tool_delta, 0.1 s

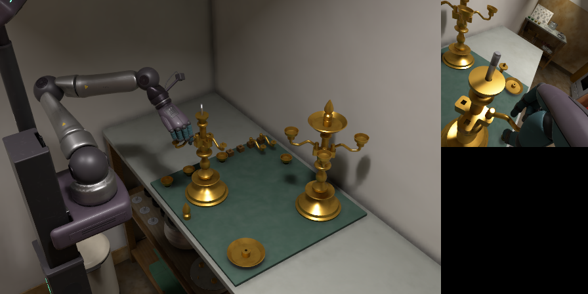R -142 969 1383, 17 98 9, 60 -3 -80, 11, tips 15 28 125, 15 66 126, 7 43 73, -10 41 65, -22 39 59. Base. Camera 1258, -2 59 81, 100 3 0

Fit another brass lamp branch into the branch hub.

R501499476500500499499t500500500i500500500m500500500r500499501l501500501 B500500500
